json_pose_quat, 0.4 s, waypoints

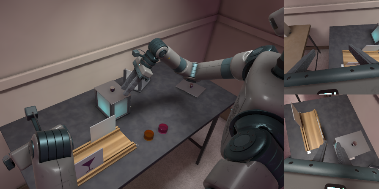R 600 -119 242, 41 36 -84, 66 -75 1, 36. L 646 375 345, 69 -24 -69, -29 -96 4, 128. Camera 204 622 908, 30 -72 -63, -90 -44 8
{"right": {"position": [0.600, -0.119, 0.242], "rotation": [0.098, -0.896, -0.340, -0.267], "gripper": 0.036}, "left": {"position": [0.646, 0.375, 0.345], "rotation": [0.076, 0.909, -0.129, 0.388], "gripper": 0.128}}

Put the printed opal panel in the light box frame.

{"right": {"position": [0.575, 0.050, 0.232], "rotation": [0.129, -0.846, -0.457, -0.244]}}
